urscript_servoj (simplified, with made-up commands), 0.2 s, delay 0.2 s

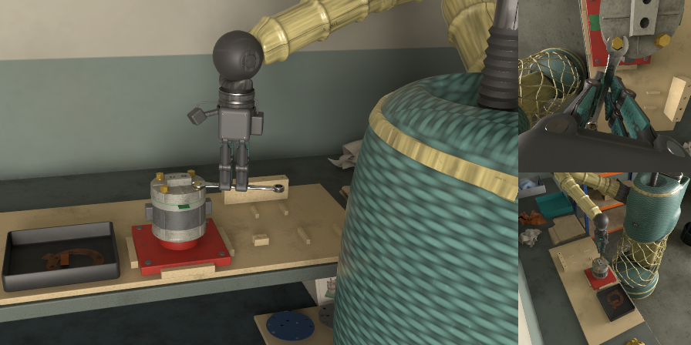R joints 127 37 63 127 112 71 36, 551 -65 178, 1 1 -100, 68 -73 0, 14. Torso joints 552. Base. Camera -247 658 642, 66 -65 -38, -69 -72 3
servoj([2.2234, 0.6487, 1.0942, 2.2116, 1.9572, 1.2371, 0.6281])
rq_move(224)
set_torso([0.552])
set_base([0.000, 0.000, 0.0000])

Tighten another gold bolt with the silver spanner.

servoj([2.2622, 0.5998, 1.0657, 2.2216, 1.9903, 1.1899, 0.9592])
rq_move(255)
set_base([0.000, 0.000, -0.0004])
